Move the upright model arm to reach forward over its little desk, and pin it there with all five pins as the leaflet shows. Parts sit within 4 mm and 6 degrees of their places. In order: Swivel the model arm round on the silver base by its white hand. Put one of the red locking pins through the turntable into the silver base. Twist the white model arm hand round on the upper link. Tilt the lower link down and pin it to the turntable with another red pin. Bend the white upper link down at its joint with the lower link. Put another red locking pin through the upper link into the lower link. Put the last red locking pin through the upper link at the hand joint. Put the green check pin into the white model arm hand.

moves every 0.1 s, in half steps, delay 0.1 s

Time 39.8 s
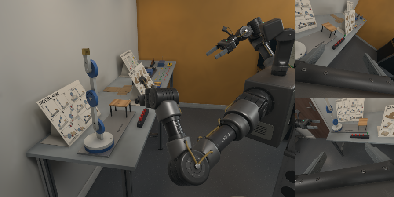C521 R594552552417555487486503599110e683530611 L503587483489535593596480519110e532603378

hold
R500496500 L500496500
R500488500e500488500 L500488500e500488500
R500476500e500474500 L500476500e500476500
R502464499e500462500 L502464499e500464500
R503454501e500456500 L502454499e500454500
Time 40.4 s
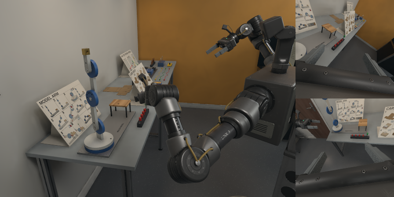C521 R593549552417555487486503599110e683528611 L503583483489535593596480519110e532601378

R500444500e501450497 L501444502e499444498
R500444500e501450497 L501444502e497444499
R500452500e500454500 L500452500e500452500
R500456500e500456500 L500456500e500456500
R500456500e500458500 L500456500e500456500
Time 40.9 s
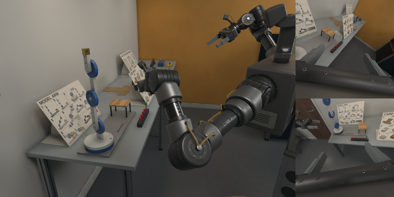C521 R594535552417555487486502599110e683516610 L503570483489535593596480519110e532588378

R500458500e500458500 L500458500e500458500
R500458500e500458500 L500456500e500458500
R500460500e500458500 L500460500e500460500
R500460500e500458500 L500458500e500460500
R503458501e500458500 L500458500e500460500
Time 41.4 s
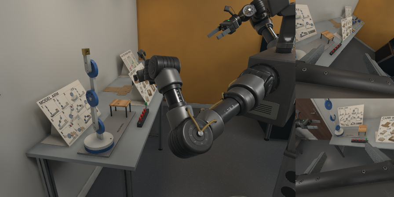C521 R593525552417555487486503599110e683505610 L503559483489535593596480519110e532577378

R503458501e501458502 L502458499e500460500
R500456500e500456500 L503456501e500456500
R500458500e498456501 L501456502e500456500
R500456500e498456501 L500456500e500456500
R500460500e500458500 L500460500e500460500
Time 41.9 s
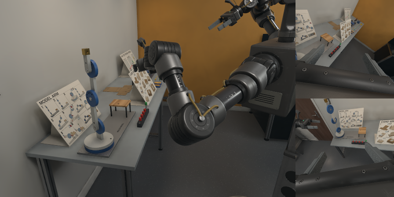C521 R594514552417555487486503599110e683494610 L503548483489535593596480519110e532566378

R500468500e499462503 L500468500e501468502
R500478500e499472503 L500480500e501480502
hold
hold
L500498500
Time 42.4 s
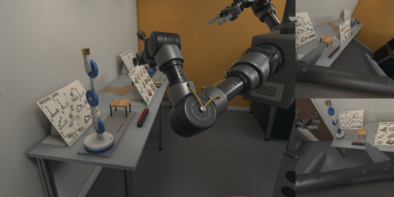C521 R594508552417555487486503599110e683486611 L503543483489535593596480519110e532559378

hold
hold
hold
B500500503
B500500511
B500500521
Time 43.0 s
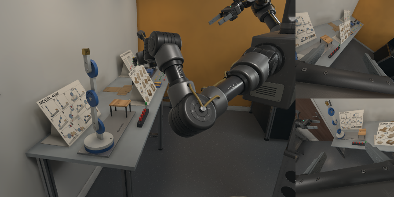C521 R593508552417555487486503599110e682486611 L503542483489535593596480519110e532559378

B500500532
L499500496 B500500541
B500500549
B500500556
R501500497 L501498497 B500500562
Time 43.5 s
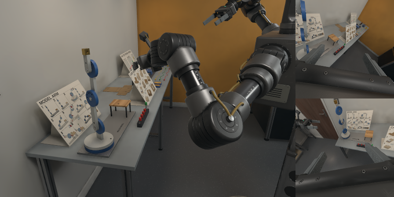C521 R584508543420555476473503596110e664486612 L503542462477535591593480531110e546559362

B500500568
B500500573
B500500577
L502500499 B500500579
R500498500 L502500499 B500500579
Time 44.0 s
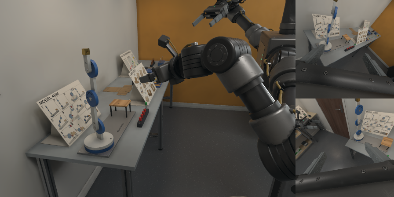C521 R568508520429555456449503586110e627486608 L511542421454535582581480555110e579559336

B500500579
B500500577
B500500574
B500500569
B500500564
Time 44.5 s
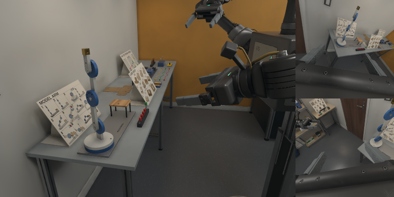C521 R558508491445555437426503567110e589486592 L534542379432535564562480576110e623560318

B500500558
L499498503 B500500549
B500500541
L498500504 B500500533
R501500504 B500500523
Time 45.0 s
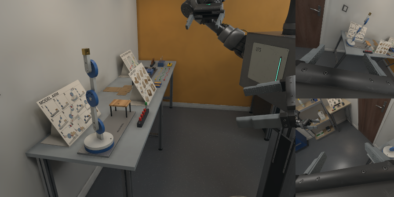C521 R557508469459555427414502550110e566486575 L556542355420535549545480587110e656559314

B500500513
L498498504 B502500505
B509500500
B521500499
B533500499
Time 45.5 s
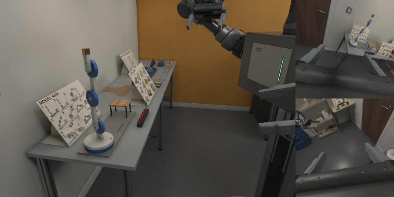C521 R557507464463555425411502546110e559486570 L560542351418535545540480589110e662559313

R483506497 B544500499
L488506496 B553500500
B559500500
B562500500
B563500499
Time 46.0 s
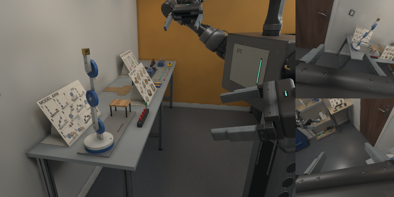C521 R531508460463555425411503546110e535486566 L534542346418535545540480589110e637559309

B562500500
B558500500
B551500500
B542500499
B532500500
